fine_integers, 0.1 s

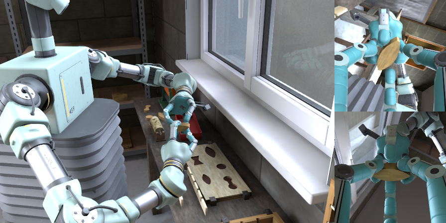R 443 29 980, 0 97 26, -96 -7 26, 27, tips 0 -20 146, 17 11 146, -21 12 146. L 440 49 996, 6 -97 -25, 71 -13 69, 44, tips 0 30 146, 26 -15 147, -26 -15 147. Base. Camera 596 -927 1472, -18 90 -40, 98 18 -4
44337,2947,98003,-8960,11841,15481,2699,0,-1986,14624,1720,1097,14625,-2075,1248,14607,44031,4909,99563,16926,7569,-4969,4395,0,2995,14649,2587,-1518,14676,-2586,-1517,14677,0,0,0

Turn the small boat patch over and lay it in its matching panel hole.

44339,2970,97999,-8963,11845,15477,1176,-100,-1376,14396,883,885,14330,-831,416,14005,44003,4559,99471,16916,7582,-4970,4371,0,2911,14584,2572,-1532,14622,-2572,-1532,14622,-6,6,-2
